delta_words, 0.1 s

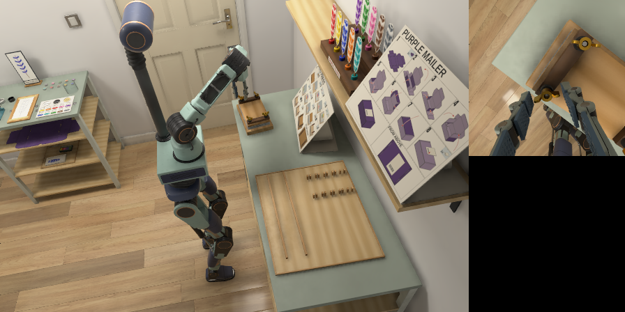R -119 1285 1639, 0 100 0, 89 -1 -45, 47. Base. Camera 1399, -9 73 67, 99 12 0

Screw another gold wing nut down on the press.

R right 0 tipaway 0 close 20 B500500500
